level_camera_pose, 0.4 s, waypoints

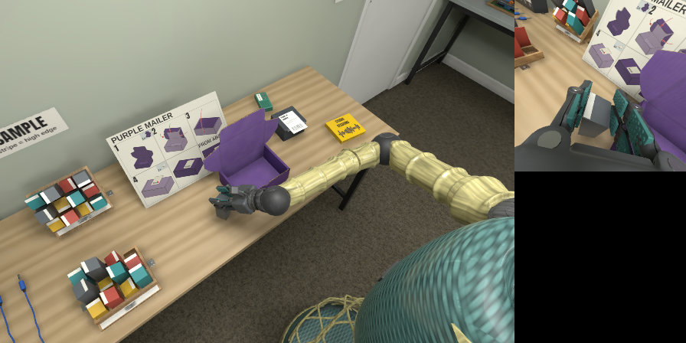R -90 912 506, -75 56 34, 41 0 91, 39. Base. Camera 1053, 3 83 56, 100 -4 0
R477728376425556534541500591039 B500500500

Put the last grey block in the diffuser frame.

R447710359417556499499500600030
